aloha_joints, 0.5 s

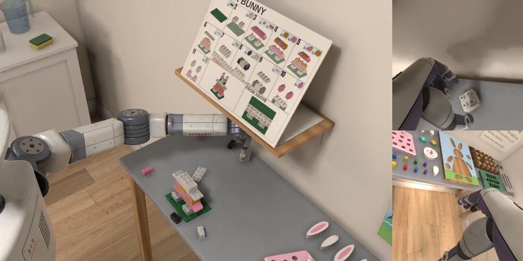R joints 68 62 -42 135 -112 102 -120, 444 -238 1027, 0 0 -100, 100 0 0, 96, tips 15 -12 123, 21 106 124, 4 106 125, -13 107 122, -28 104 102. L joints 69 42 -60 54 32 -85 79, 688 512 848, 0 0 -100, -33 -94 0, 40, tips 15 -9 124, 15 -84 126, 6 -44 74, -10 -40 66, -22 -39 59. Torso joints 622. Base. Camera 449 -612 1944, 4 75 -66, 100 -6 0
[1.196, 0.733, -1.044, 0.941, 0.558, -1.484, 1.372, 0.42, 0.015, -0.009, 0.124, 0.015, -0.084, 0.126, 0.006, -0.044, 0.074, -0.010, -0.040, 0.066, -0.022, -0.039, 0.059, 1.194, 1.075, -0.740, 2.361, -1.961, 1.775, -2.089, 1.00, 0.015, -0.012, 0.123, 0.021, 0.106, 0.124, 0.004, 0.106, 0.125, -0.013, 0.107, 0.122, -0.028, 0.104, 0.102, 0.622, 0.000, 0.000, 0.000]

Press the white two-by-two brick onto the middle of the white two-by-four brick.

[1.158, 0.714, -1.043, 0.905, 0.545, -1.429, 1.382, 0.14, 0.015, -0.026, 0.125, 0.015, -0.061, 0.126, 0.006, -0.044, 0.073, -0.010, -0.040, 0.066, -0.021, -0.039, 0.059, 1.193, 1.075, -0.740, 2.361, -1.960, 1.775, -2.089, 1.00, 0.015, -0.012, 0.123, 0.021, 0.106, 0.124, 0.004, 0.106, 0.125, -0.013, 0.107, 0.122, -0.028, 0.104, 0.102, 0.622, 0.000, 0.000, 0.000]
